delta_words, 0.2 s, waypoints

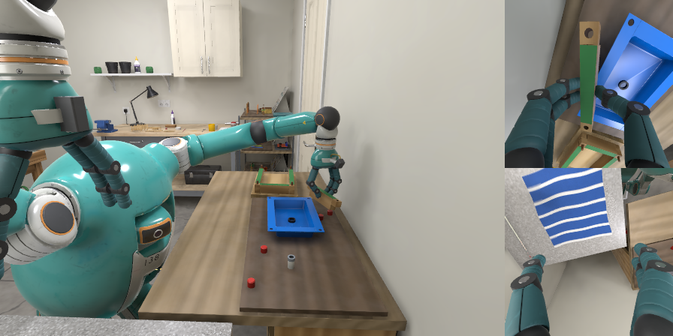R -198 144 260, 0 100 0, 25 0 97, 126, tips 0 -75 146, 12 74 147, -12 74 147. L 223 338 802, 2 100 0, -95 2 -31, 15, tips 0 16 144, 12 -16 146, -12 -16 146. Base. Camera 454, 0 30 95, 100 0 0

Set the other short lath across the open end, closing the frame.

R up 1 tipaway 0 L left 14 away 52 ccw 8 tipleft 1 close 14t500480490i500516494m500517493 B500500500
